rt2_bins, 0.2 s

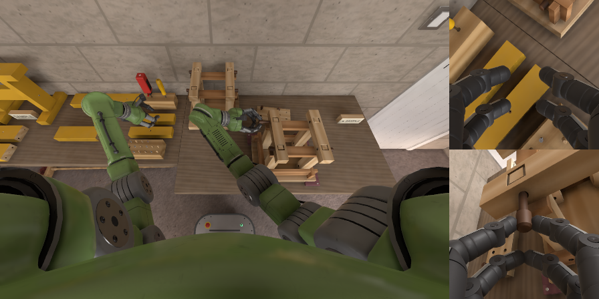R 526 -136 230, 22 -88 -43, -87 3 -50, 10, tips 18 -13 147, 18 14 147, -18 6 143, -18 -7 143. L 582 341 200, 50 -25 -83, -73 -63 -25, 27, tips 19 21 147, 18 -21 147, -18 -21 147, -18 21 147. Base. Head 0 63. Camera 97 2 812, 45 0 -89, 0 -100 0

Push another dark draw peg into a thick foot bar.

0 128 125 128 128 128 128 255 128 128 128 128 128 128 128 128 128 128 128 128 128 128 128 128 128 128 201 128 128 128 128 128 128 128 128 128 128 128 128 128 128 128 128 128
